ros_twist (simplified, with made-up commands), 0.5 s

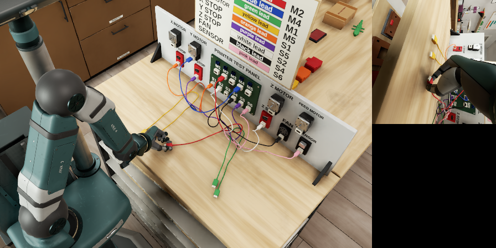R 8 452 13, 43 54 -72, -78 62 0, 4, tips 15 33 124, 16 60 126, 6 44 66. Base. Camera 557 28 1009, -45 42 -78, 69 73 -1

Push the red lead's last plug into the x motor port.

twist: {linear: {x: -0.001, y: 0.001, z: 0.006}, angular: {x: 0.00, y: 0.00, z: 0.00}}
gripper: {position: 0.005}
thumb: {thumb_x: -0.002, thumb_y: -0.022, thumb_z: 0.005}
index: {index_x: -0.004, index_y: 0.028, index_z: 0.008}
middle: {middle_x: 0.000, middle_y: 0.000, middle_z: 0.002}
cmd_vel: {linear: {x: 0.000, y: 0.000}, angular: {z: 0.000}}
